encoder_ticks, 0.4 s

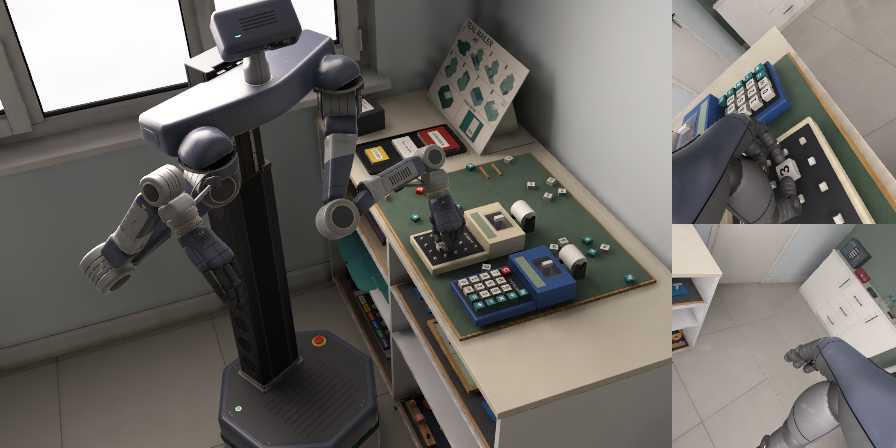R joints 104 69 -37 129 94 -108 15, 276 -365 319, 1 0 -100, 100 1 1, 96, tips 15 -12 123, 21 106 124, 4 106 125, -13 107 122, -28 104 102. L joints -48 46 110 118 -6 -103 -97, 369 259 48, 0 0 -100, -89 46 0, 8, tips 18 -30 107, 18 -62 108, 6 -45 63, -10 -43 56, -22 -42 51. Torso joints 591. Base. Camera 1314 -1035 1406, -56 55 -62, 73 68 -7
3231,2830,1633,3521,3120,814,2216,96,15,-12,123,21,106,124,4,106,125,-13,107,122,-28,104,102,1507,2576,3304,3393,1979,879,941,8,18,-30,107,18,-62,108,6,-45,63,-10,-43,56,-22,-42,51,591,0,0,2048

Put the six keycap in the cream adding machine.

3230,2831,1632,3521,3120,814,2217,96,15,-12,123,21,106,124,4,106,125,-13,107,122,-28,104,102,1587,2579,3197,3387,1947,825,973,20,17,-22,107,17,-71,108,6,-44,70,-10,-42,60,-21,-39,54,591,0,0,2048
